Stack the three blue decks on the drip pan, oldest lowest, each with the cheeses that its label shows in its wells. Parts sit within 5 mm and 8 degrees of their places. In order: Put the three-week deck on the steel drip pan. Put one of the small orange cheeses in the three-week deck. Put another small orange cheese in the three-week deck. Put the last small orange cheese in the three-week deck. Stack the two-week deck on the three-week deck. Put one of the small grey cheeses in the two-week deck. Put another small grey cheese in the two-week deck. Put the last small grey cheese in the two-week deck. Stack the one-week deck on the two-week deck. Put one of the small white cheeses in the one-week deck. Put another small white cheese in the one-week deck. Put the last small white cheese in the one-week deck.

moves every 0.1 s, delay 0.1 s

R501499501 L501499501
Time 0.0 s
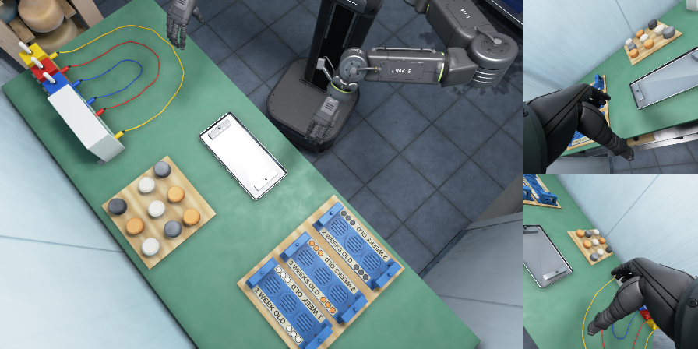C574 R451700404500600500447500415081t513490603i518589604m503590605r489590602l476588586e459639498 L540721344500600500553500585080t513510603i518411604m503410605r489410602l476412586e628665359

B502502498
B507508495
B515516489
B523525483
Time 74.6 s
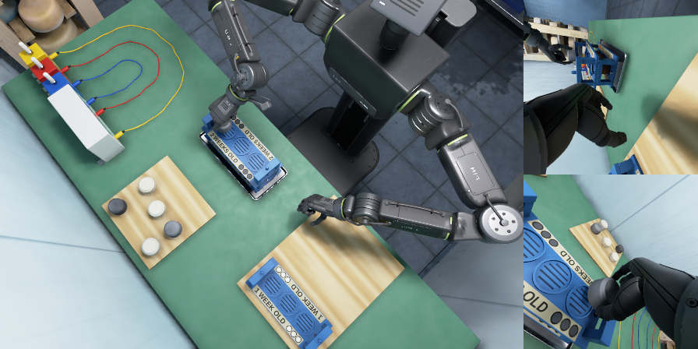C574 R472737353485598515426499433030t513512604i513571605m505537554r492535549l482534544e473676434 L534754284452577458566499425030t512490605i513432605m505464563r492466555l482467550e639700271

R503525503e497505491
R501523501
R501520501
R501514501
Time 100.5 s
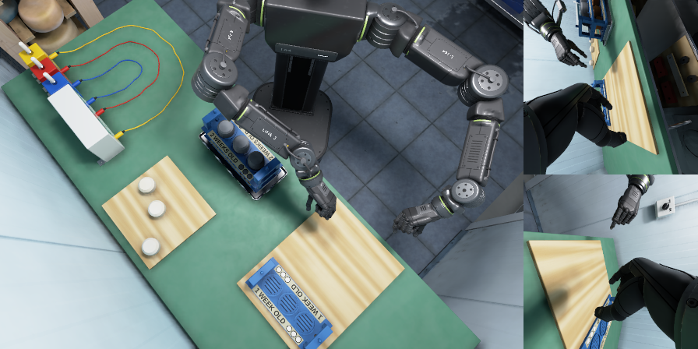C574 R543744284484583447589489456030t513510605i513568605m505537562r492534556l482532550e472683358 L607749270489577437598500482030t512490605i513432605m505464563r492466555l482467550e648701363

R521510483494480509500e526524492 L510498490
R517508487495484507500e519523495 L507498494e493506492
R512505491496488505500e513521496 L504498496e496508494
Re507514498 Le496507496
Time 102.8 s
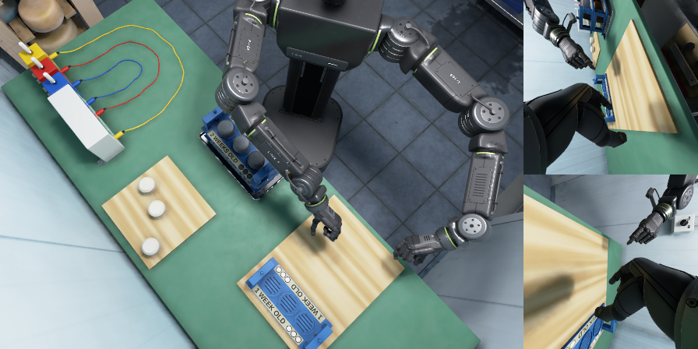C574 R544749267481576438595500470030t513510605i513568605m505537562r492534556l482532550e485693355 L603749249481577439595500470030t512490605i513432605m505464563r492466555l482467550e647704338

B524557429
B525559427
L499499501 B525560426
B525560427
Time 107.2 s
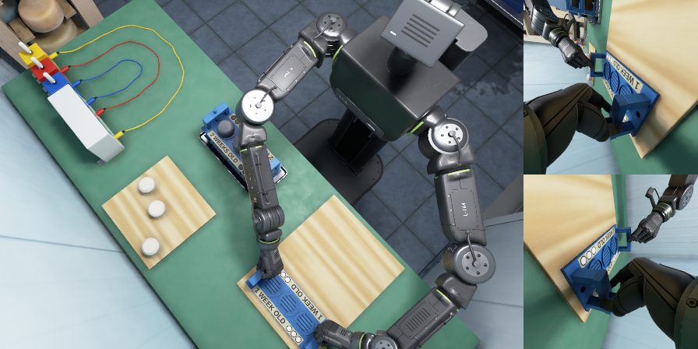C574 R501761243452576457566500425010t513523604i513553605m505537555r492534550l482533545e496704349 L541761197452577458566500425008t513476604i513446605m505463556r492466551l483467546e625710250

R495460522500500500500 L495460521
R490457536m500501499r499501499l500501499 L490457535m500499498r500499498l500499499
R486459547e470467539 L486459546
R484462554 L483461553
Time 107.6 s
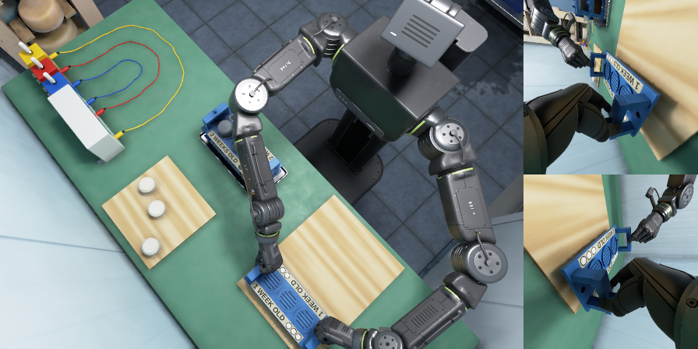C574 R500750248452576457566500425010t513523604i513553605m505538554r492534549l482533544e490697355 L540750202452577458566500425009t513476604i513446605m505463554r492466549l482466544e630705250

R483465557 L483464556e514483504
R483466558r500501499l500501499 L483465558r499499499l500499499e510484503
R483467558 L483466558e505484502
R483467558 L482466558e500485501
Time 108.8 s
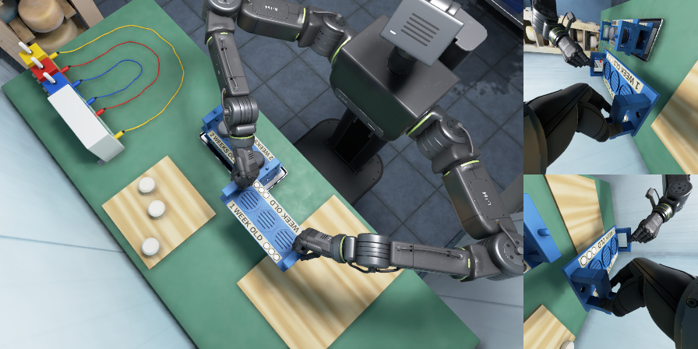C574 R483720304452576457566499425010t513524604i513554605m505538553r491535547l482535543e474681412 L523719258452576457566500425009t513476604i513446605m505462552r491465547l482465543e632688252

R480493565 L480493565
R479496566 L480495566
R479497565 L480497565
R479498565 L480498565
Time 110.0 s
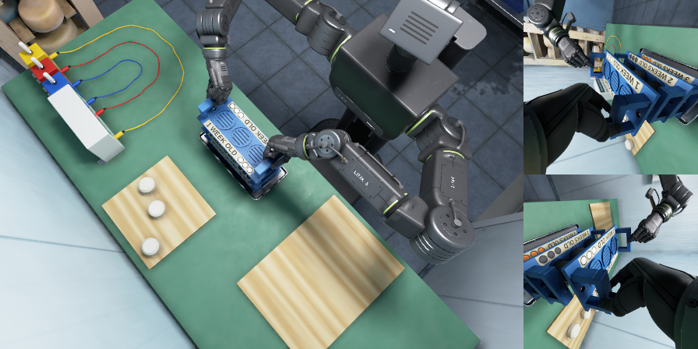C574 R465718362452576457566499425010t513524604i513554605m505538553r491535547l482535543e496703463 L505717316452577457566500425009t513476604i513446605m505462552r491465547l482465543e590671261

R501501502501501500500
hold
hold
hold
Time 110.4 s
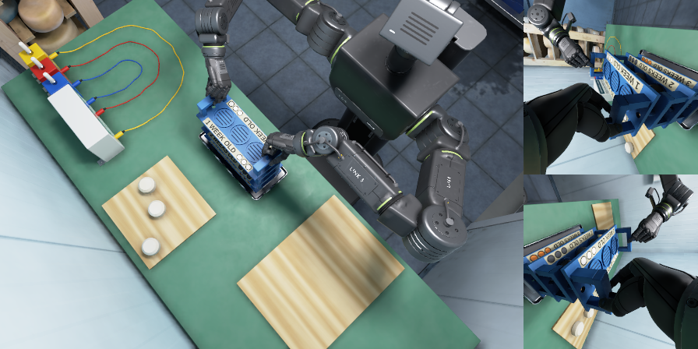C574 R465719364452577458566500425010t513524604i513553605m505538553r491535547l482535543e498704464 L505719318452577458566500425009t513476604i513446605m505462552r491465547l482465543e587672262

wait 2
L503499499
R502498499 L503500499
L503500499
R502498499
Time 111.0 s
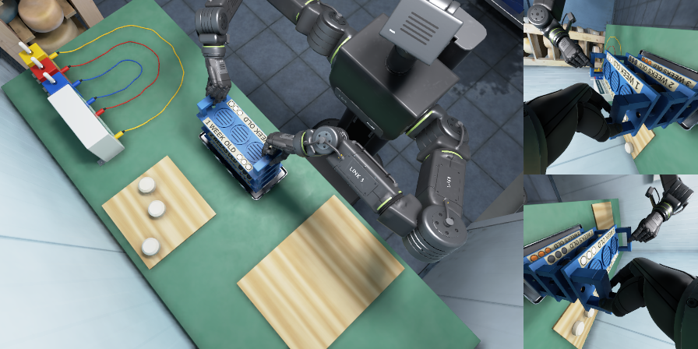C574 R465719364452577458566500425010t513524604i513554605m505538553r491535547l482535543e498704464 L505719318452577458566500425009t513476604i513446605m505462552r491465547l482465543e587672262

R502499499
hold
R502499500
hold
R502502500 L502502500
R502507500 L502506499
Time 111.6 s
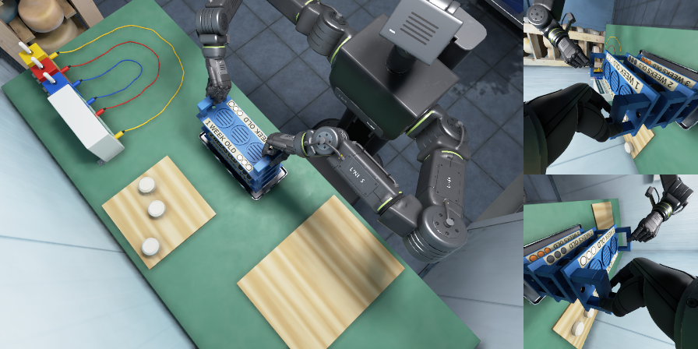C574 R465719364452577458566500425010t513523604i513553605m505538553r491535547l482535543e497704463 L505719318452577458566500425009t513476604i513446605m505462552r491465547l482465543e588672262

R502513499 L502511499
R502515500 L502515499
R502515500 L502515500
R501512500 L502513500499500500500
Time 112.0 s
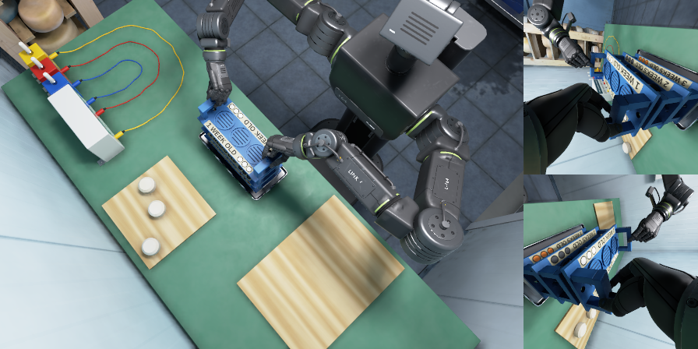C574 R465723364452577458566499424010t513524604i513554605m505538553r491535547l482535543e498704464 L505723318452577458566500425009t513476604i513446605m505462552r491465547l482465543e587674261

R501508500 L502508501
R502504500 L502504500
R502501501
hold
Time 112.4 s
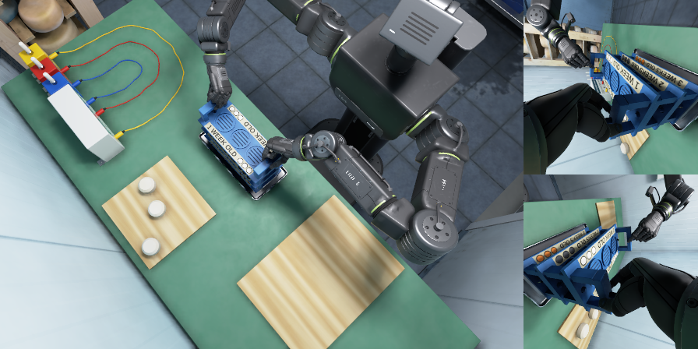C574 R465726363452577458566500424010t513524604i513554605m505538553r491535547l482535543e498705464 L505726318452576457566499425009t513476604i513446605m505462552r491465547l482465543e586676261

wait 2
R501499500500500500500t502519494i503480492r500501500 Lt502481494i503521492
R501498500t500503499i500496499r500501500 L501497500t500497499i500504499
R501494500t500499500i500501500r500499500 L501493500t500501500i500499500
R501487500t500499500i500501500r500499500 L502487499t500501500i500498500
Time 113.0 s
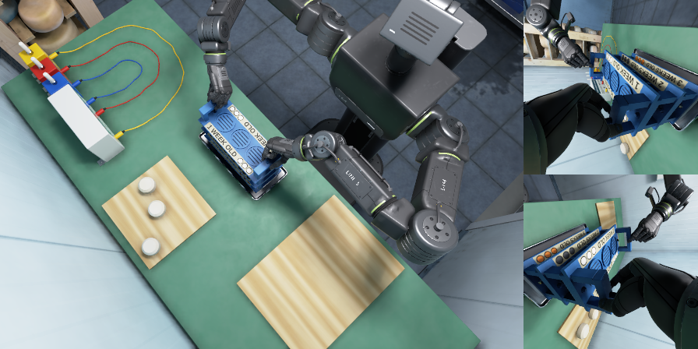C574 R465726364452577458566499425011t513523604i513555606m505538553r492536547l482535543e499705464 L505726318452576457566499425011t513477604i512445606m505462552r491465547l482465543e586676261

R498476501500502500500t500498500i500501500 L505477495t500501500i501498500
R493469503499506498500t500498500i500502500 L509470488t500502500i501498500
R483472507499512496500t500494500i500506500m500499503r500500502l500499502 L516472473t500507500i500494500m500501503r500500501l500501502e537487492
R474481510499517495500t500489500i500512500m500499506r500499505 L523481458t500512500i500489500m500500505r500501503e550497486
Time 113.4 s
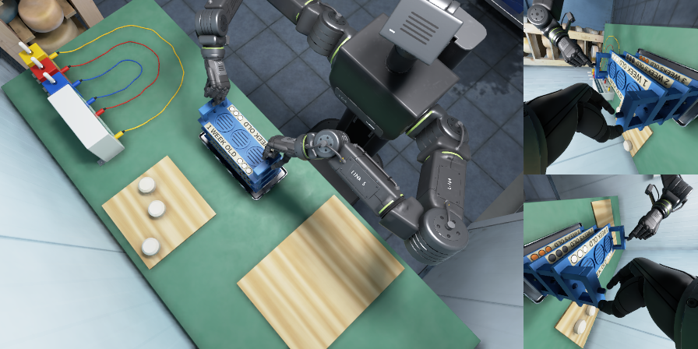C574 R463719364451577459563498422015t513520604i513557606m505538553r492535547l482535543e498704464 L506719315452576457566499425014t513479604i513442606m505462553r491465547l482465543e589673261

R468491512499521494500t500485500i500516500m500498506l500498505 L528492446m500500506r500501506l501502505e559507483
R466498512499523494500t500483500i500517500m500499506l500500503 L531500440m500500505r500501505l500501502e564516483
R465503513499523493500t500486500i500513500r500500502l500500502 L533506438m500500505
R464506513499523493500r500500502l501500501 L533509438r500500502l500501502
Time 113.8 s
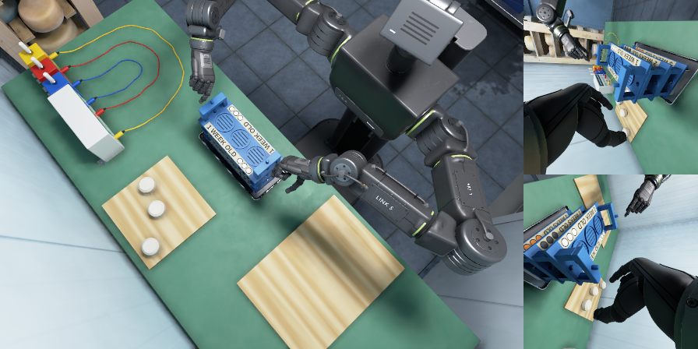C574 R452716369449580470543493410039t513504605i513575606m505536560r492534552l481533547e497703463 L514716298451576457566500425029t513489604i513432606m505463559r491466552l482467547e607674255

R464507514499523493500l501500501 L533511438r500500502
R464507514499524494500t500499500m500500501r500500502l500500501 L533512438m500500501
R464508514499524494500r500500502l500500501 L533513438r500500502l501500501
R463508514499524494500l500500501 L533513438l501500501e547525505
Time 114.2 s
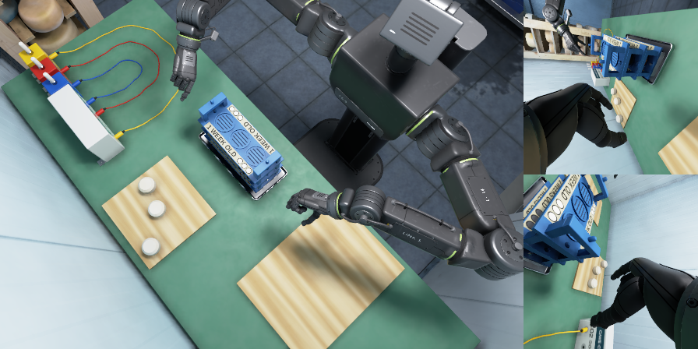C574 R440719374450584482518489402048t513498604i513580606m505536562r492534554l482533548e497703463 L524720277451576457566500425030t513490604i513432606m505463562r492466554l482468549e627683252

R463508514499524494500l500500501 L532512438e540522507
R463508514499524493500l500500501 L532512439l500500501e533520508
R463508514499524494500 L530511444e527517508
R463508514499524494500 L527510450e521513507
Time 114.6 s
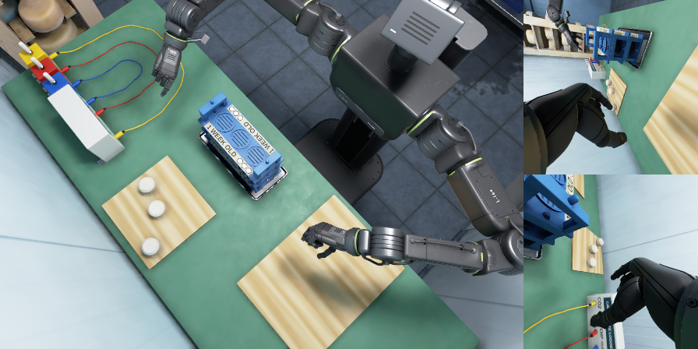C574 R429721378453588492493488401048t513498604i513580606m505536562r492534555l482533549e495702461 L533724259452576458566500425030t513490604i513432606m505463562r492466556l482468550e642691254

R463508514499523494500l501499501 L520507462
R463508514499523493500 L514505474
R462508514499523493500 L508502486
R462508514499524494500
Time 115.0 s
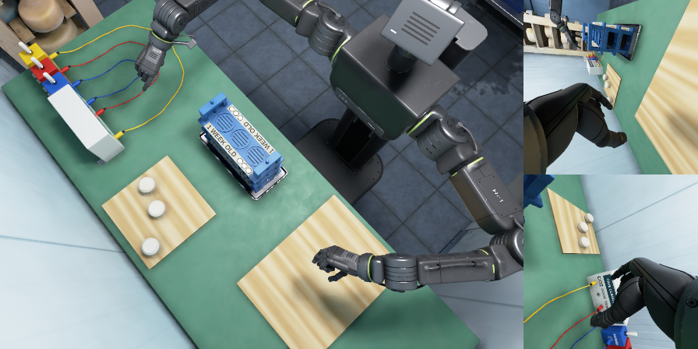C574 R416725384460592504464488408048t513498604i513580606m505536562r492534555l482532550e491700457 L540727244452576457566500425030t513490604i513432606m505463562r492466556l482468550e648695256

R462508514499524494500
R463508514499524494500e486489478
R463508515499524494500
R462507515499524494500
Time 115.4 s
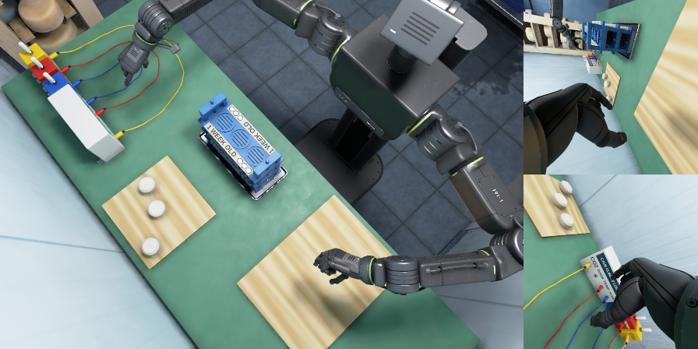C574 R403728389470595512439491421048t513498604i513580606m505536562r492534555l482532550e486698451 L541727243452576457566499425030t513490604i513432606m505463562r492466556l482468550e648695256

R462507515499524494500
R462508514499523493500 L501500501
R464508514499522494500
R467507513500520494500
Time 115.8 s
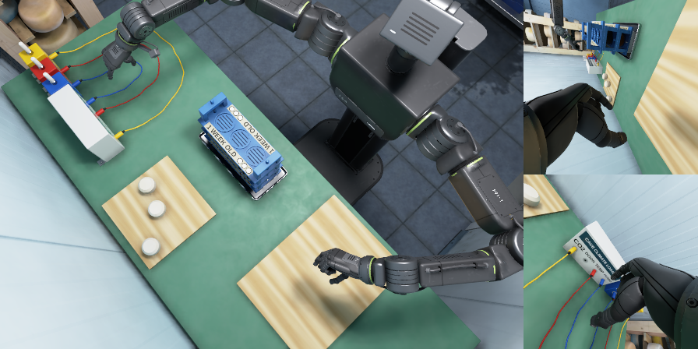C574 R391731394482597517420496440048t513498604i513580606m505536562r492534555l482532550e481694442 L541727243452576457566499425030t513490604i513432606m505463562r492466556l482468550e648695256

R474505510500516496500
R483503507500512497500
R491502504500507499500
hold
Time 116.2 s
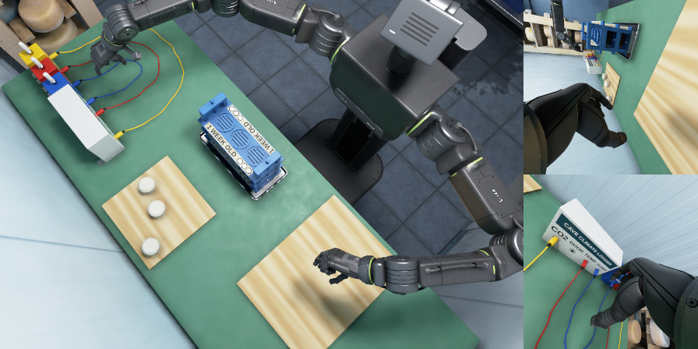C574 R383733397491598518411500455048t513498604i513580606m505536562r492534555l482532550e476693431 L541727243452576457566499425030t513490604i513432606m505463562r492466556l482468550e648695256

hold
hold
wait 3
L500499501
hold
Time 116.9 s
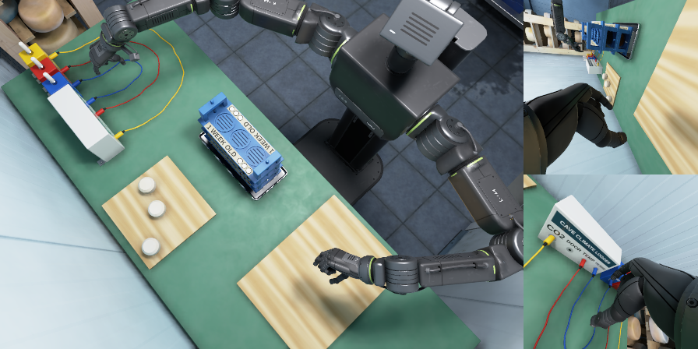C574 R382733398491598519410500457048t513498604i513580606m505536562r492534555l482532550e475693429 L541727243452576457566499425030t513490604i513432606m505463562r492466556l482468550e648695256

hold
hold
hold
B500500503
B500500512
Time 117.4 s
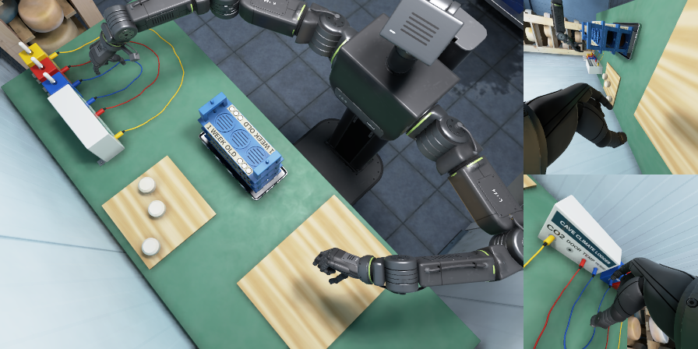C574 R382733398491598519410500457048t513498604i513580606m505536562r492534555l482532550e475693429 L540727243452576457566499425030t513490604i513432606m505463562r492466556l482468550e648695256

B500500525
B500499538
B500499550
B500499560
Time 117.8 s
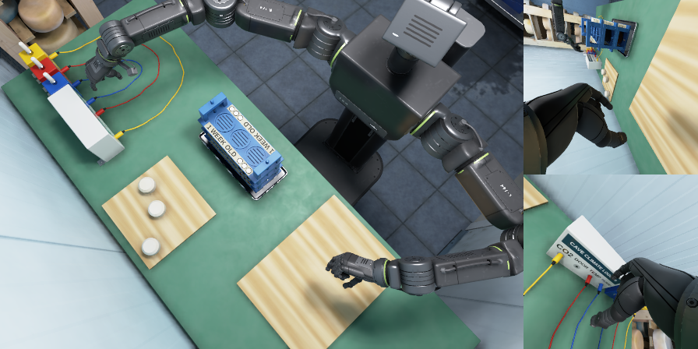C574 R381733380489598518414500449048t513498604i513580606m505536562r492534555l482532550e472693422 L551727240456576453572499431030t513490604i513432606m505463562r492466556l482468550e656695260

B501500568
B501500574
B500499578
B500499580
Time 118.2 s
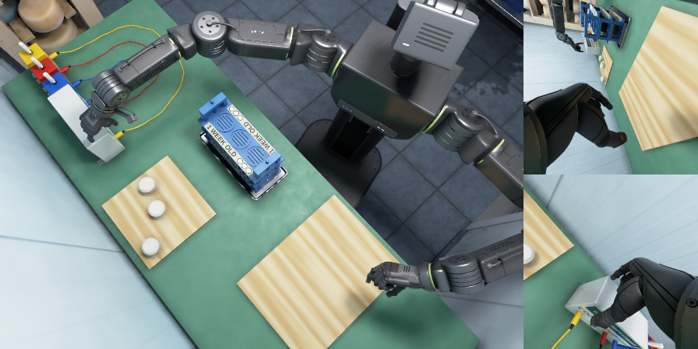C574 R384733337486598515426500433048t513498604i513580606m505536562r492534555l482532550e466693397 L579727233466576445584499446030t513490604i513432606m505463562r492466556l482468550e677695273

B500499579
B501500575
B500500569
R501499501 B500500561
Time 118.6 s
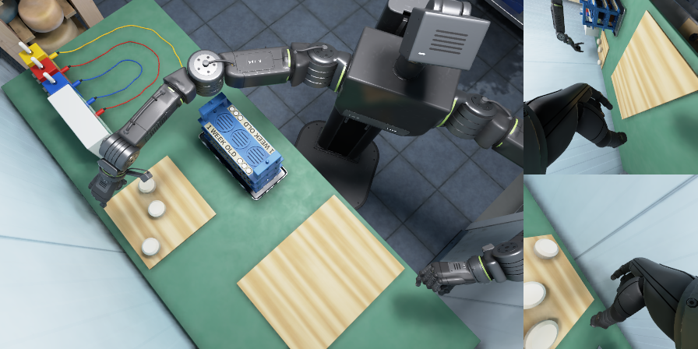C574 R396733297483598512440500420048t513498604i513580606m505536562r492534555l482532550e464693368 L608727233477576440593499464030t513490604i513432606m505463562r492466556l482468550e698695294

B500499551
B500499540
B500499527
B500500514
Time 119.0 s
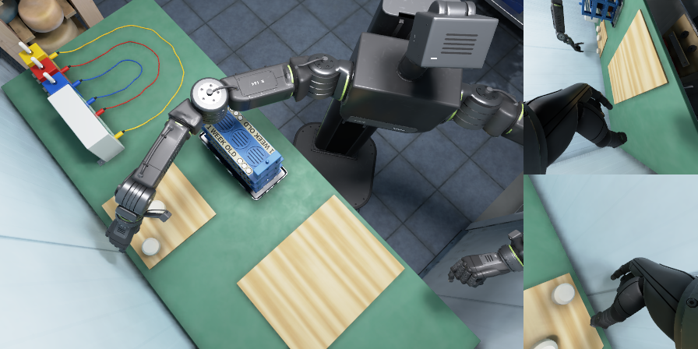C574 R412733265481598510454500411048t513498604i513580606m505536562r492534555l482532550e467693348 L631727237487576437598499480030t513490604i513432606m505463562r492466556l482468550e709695311

hold
hold
hold
hold
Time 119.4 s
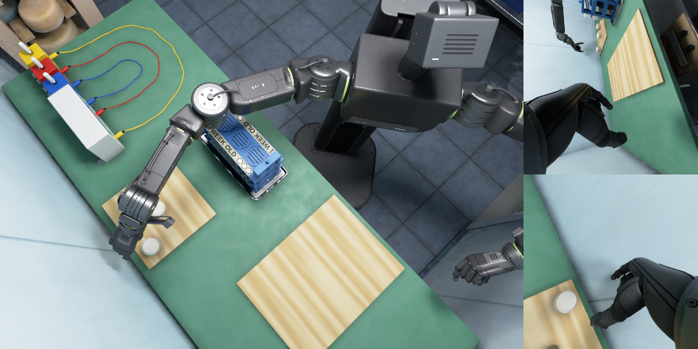C574 R414733262481598509455500410048t513498604i513580606m505536562r492534555l482532550e468693345 L633727238488576436598499481030t513490604i513432606m505463562r492466556l482468550e711695314

R501502501499501499500
R501507501499503499500
R500515502498507497500
R500523502497511496500
R499531502495514494500
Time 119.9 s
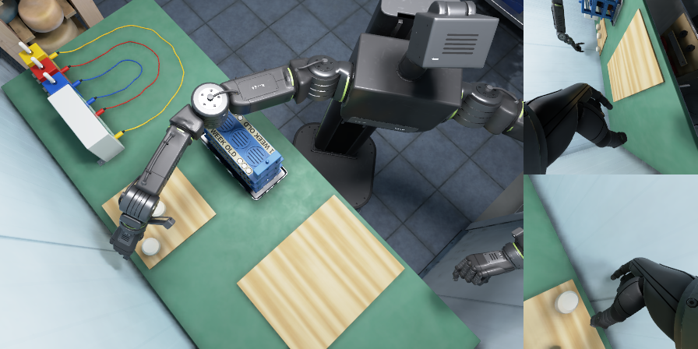C574 R414735263483598509453500412048t513498604i513580606m505536562r492534555l482532550e468694345 L633727238488576436598499481030t513490604i513432606m505463562r492466556l482468550e711695314

R499537502494517493500
R499540502494518492500
R499541502494518492500
R499539502495516493500
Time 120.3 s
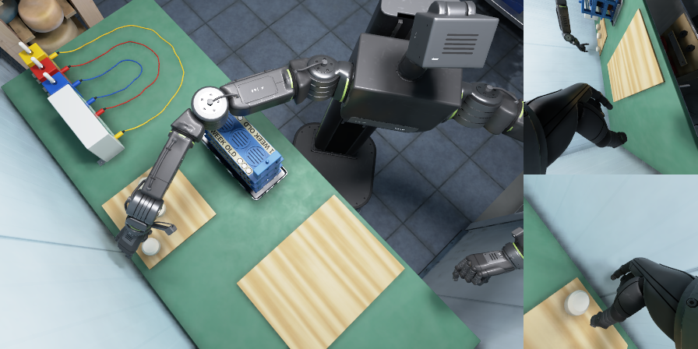C574 R413746263491599505438499422048t513498604i513580606m505536562r492534555l482532550e467698345 L633727238488576436598499481030t513490604i513432606m505463562r492466556l482468550e711695314

R500536502496514494500
R500528502497509496500
R500519502498506498500
R501510502
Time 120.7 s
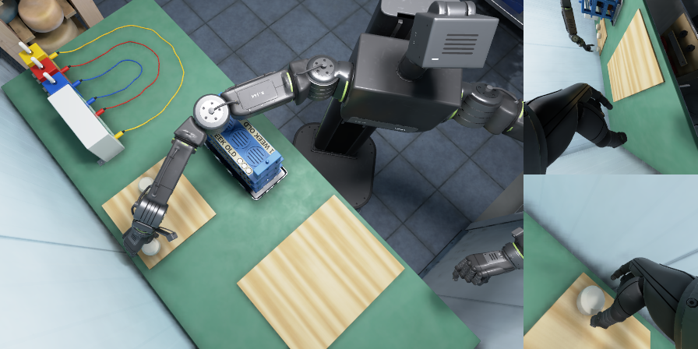C574 R413759263499600501426500433048t513498604i513580606m505536562r492534555l482532550e468702343 L633727238488576436598499481030t513490604i513432606m505463562r492466556l482468550e711695314

R501504501
hold
hold
hold
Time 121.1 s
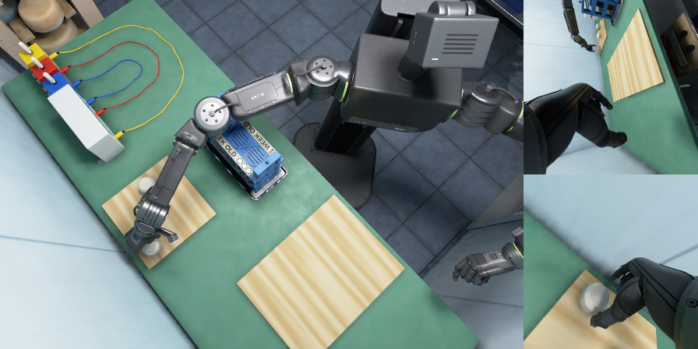C574 R413762263500600500424500435048t513498604i513580606m505536562r492534555l482532550e468704343 L633727238488576436598499481030t513490604i513432606m505463562r492466556l482468550e711695314

R501502501t500505500i500497500
R502506500
R502513500499499500500t500505500
R502518500t500504500i500497500e502506493
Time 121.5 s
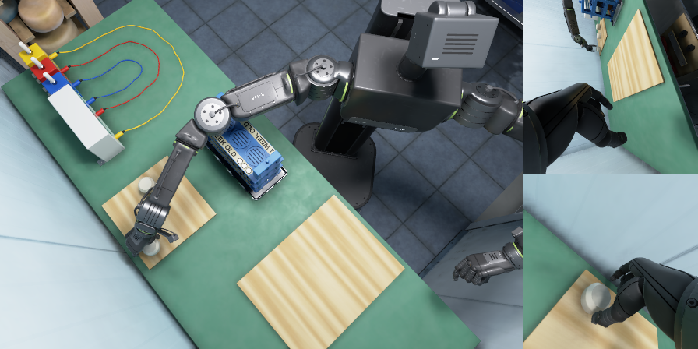C574 R413763263500600500424500435042t513502605i513577606m505536562r492534555l482532550e468704342 L633727238488576436598499481030t513490604i513432606m505463562r492466556l482468550e711695314

R501519500t500504500
R501514501500500500500t500504500i500497499
R501508501t500504500
Rt500503500i500497500
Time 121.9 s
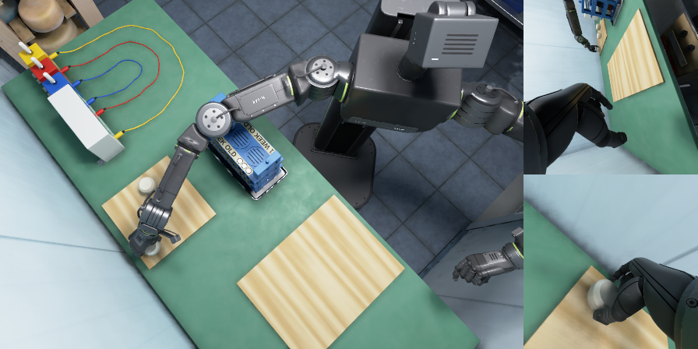C574 R414769262500600500425500434036t513506605i513574605m505536562r492534555l482532550e469706341 L633727238488576436598499481030t513490604i513432606m505463562r492466556l482468550e711695314

Rt500503500i500494500
Rt500503500
Rt500501500i500499500
Rt500506500i500495500m500500499r500500499l500501499
Rt500508500i500494500m500500497r500500497l500500498
Rt500508500i500492500
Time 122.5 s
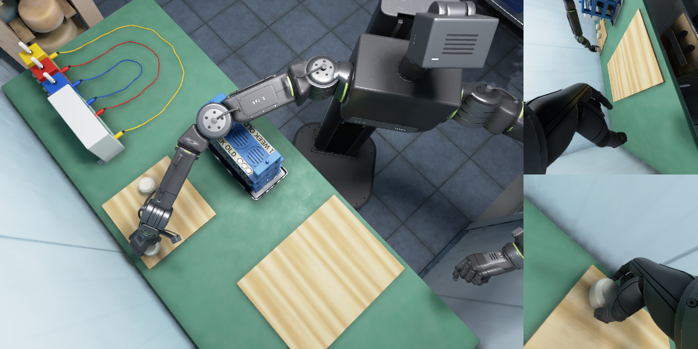C574 R414769263500600500425500434033t513508605i513571605m505536562r492534555l482533550e469706340 L633727238488576436598499481030t513490604i513432606m505463562r492466556l482468550e711695314

Rm500500497l500500498
Ri501492500m500500497r500500498l501500498
R501496501r500500498
R501491501m500500497r500500498l501500498
R504480501
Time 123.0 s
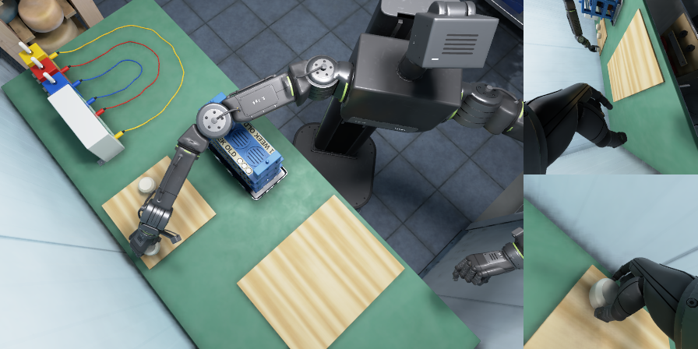C574 R414769263500600500425500434032t512509605i513571605m505536558r492534552l483533547e469706340 L633727238488576436598499481030t513490604i513432606m505463562r492466556l482468550e711695314

R509467501t501508499m500500498r500501498l500500498
R523459501500499500500
R540459502500498500500
R555465502500497500500m500501499r500501499l500501499
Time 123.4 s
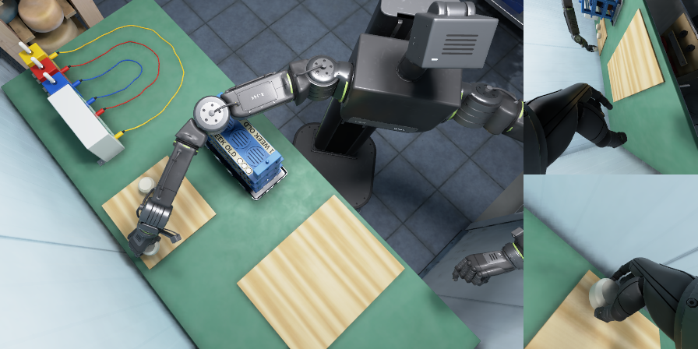C574 R416761262500600500425500434032t513509605i513571605m505536555r492534550l483533545e468702344 L633727238488576436598499481030t513490604i513432606m505463562r492466556l482468550e711695314

R565472502500497500500e493487524
R569476502500497499500e496488519
R571479501500496499500
R572480502500496499500
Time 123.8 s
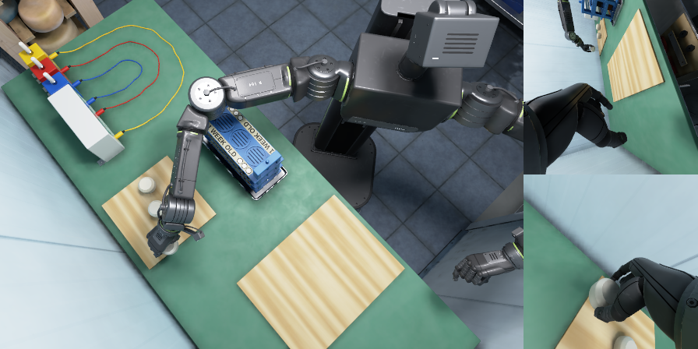C574 R435751262499600500427499432032t513509604i513571605m505537554r492535549l482534544e465697353 L633727238488576436598499481030t513490604i513432606m505463562r492466556l482468550e711695314

R572480502500496499500
R572479502500496499500
R571479501
R572480501501496499500e505488485
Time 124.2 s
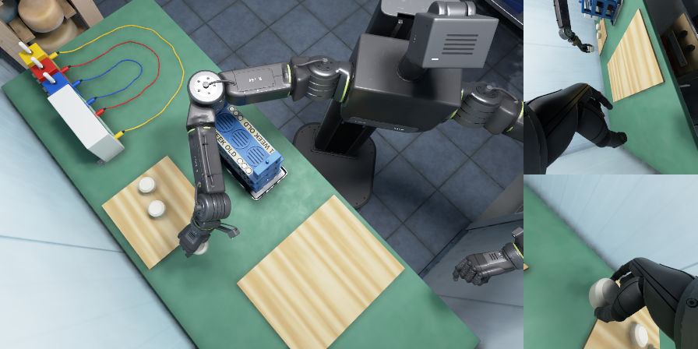C574 R458745262500600499430499429032t513509604i513571605m505537554r492535549l482534544e465696355 L633727238488576437598499481030t513490604i513432606m505463562r492466556l482468550e711696314

R572480501501496499500e508481480
R572480502501496500500e511472477
R571480502501496500500e516464473
R571480502e521456471
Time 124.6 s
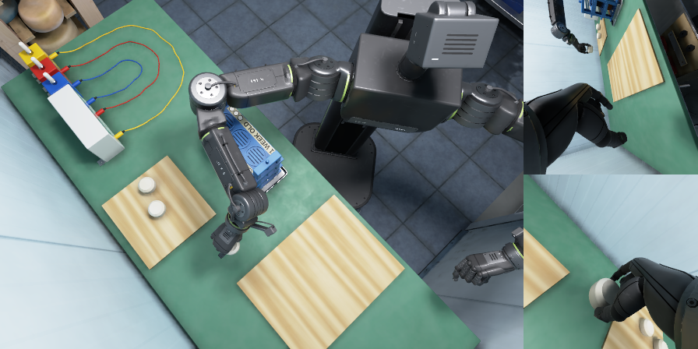C574 R481738261500600499433499426032t513509604i513571605m505537554r492535549l482534544e467690350 L633727238488576437598499481030t513490604i513432606m505463562r492466556l482468550e711695314

R571480502501497499500e528450470
R571480502500497499500e533450470
R570480502500496499500e539449471
R570479502500496500500e544451471
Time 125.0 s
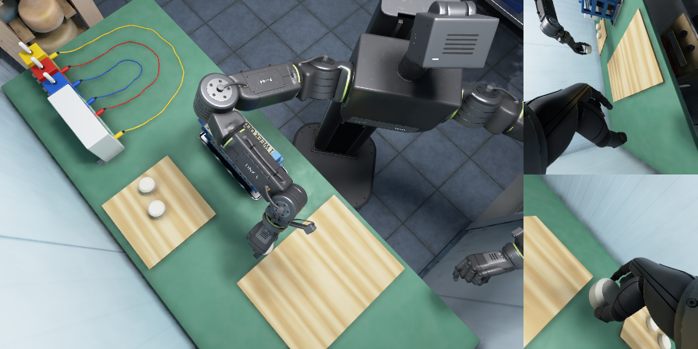C574 R505732261500600499436499424032t513509604i513571605m505537554r492535549l482534544e474675340 L633727238488576437598499481030t513490604i513432606m505463562r492466556l482468550e711695314

R570479502501496500500e549453473
R570480503501497500500e554454476
R570480502500497499500e556460479
R570480502500497499500e560462483
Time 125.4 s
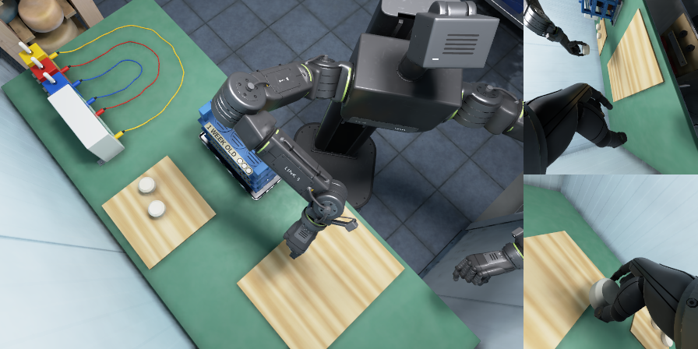C574 R528725261499600500439499421032t513509604i513571605m505537554r492535549l482534544e489659331 L633727238488576437598499481030t513490604i513432606m505463562r492466556l482468550e711695314

R569480502500496499500e558470484
R569479502500496499500e560473488
R569480502500496500500e560478491
R566481502500497500500e556484492
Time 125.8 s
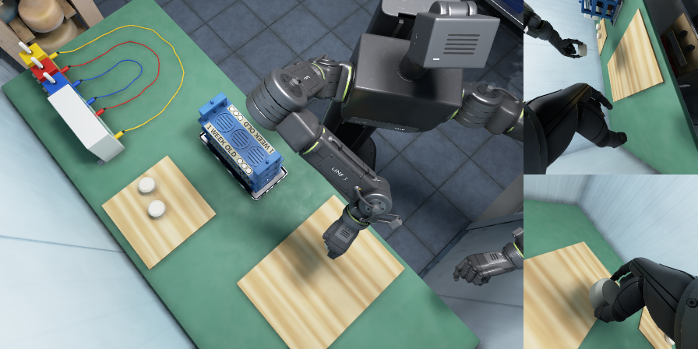C574 R551719261500600500442500419032t513509604i513571605m505537554r492535549l482534544e509648325 L634727238488576436598499481030t513490604i513432606m505463562r492466556l482468550e711695314

R561482502500497499500e549491492
R550485502500497499500
R535489502
R521493502
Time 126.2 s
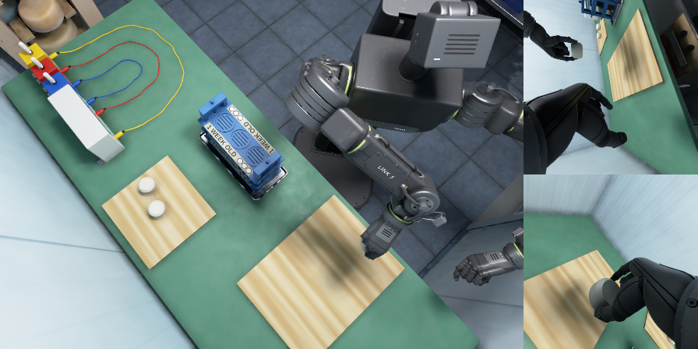C574 R570713260499600500444500417032t513509604i513571605m505537554r492535549l482534544e526644323 L634727238488576437598499481030t513490604i513432606m505463562r492466556l482468550e711695314

hold
R503499502
hold
hold
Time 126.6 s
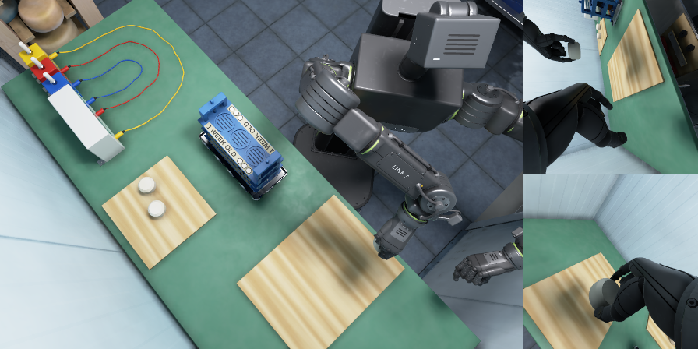C574 R577711261500600500445500416032t513509604i513571605m505537554r492535549l482534544e530643322 L634727238488576436598499481030t513490604i513432606m505463562r492466556l482468550e711695314

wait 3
R498499501
R497499501
hold
R497499502
hold
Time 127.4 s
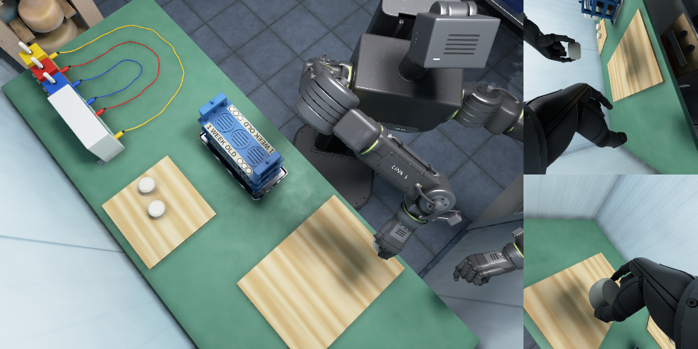C574 R577711260500600500445500416032t513509604i513571605m505537554r492535549l482534544e530644322 L634727238488576437598499481030t513490604i513432606m505463562r492466556l482468550e711695314

hold
hold
hold
B496495497
B489484490
